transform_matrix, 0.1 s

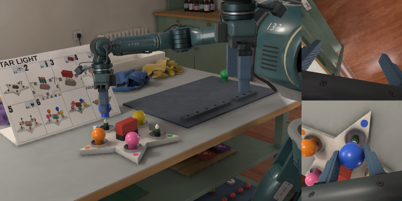R 610 -192 98, 1 17 -99, -3 -99 -17, 42. L 268 318 329, 0 0 -100, 0 100 0, 110. Base. Camera 438 1125 562, 1 -95 -32, -100 1 -5
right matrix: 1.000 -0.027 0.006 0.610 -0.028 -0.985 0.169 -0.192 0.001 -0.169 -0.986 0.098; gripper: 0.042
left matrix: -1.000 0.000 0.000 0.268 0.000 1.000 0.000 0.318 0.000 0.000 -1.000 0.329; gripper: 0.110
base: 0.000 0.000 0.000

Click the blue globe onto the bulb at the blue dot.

right matrix: 1.000 -0.028 0.005 0.611 -0.028 -0.985 0.169 -0.196 0.000 -0.169 -0.986 0.083; gripper: 0.032
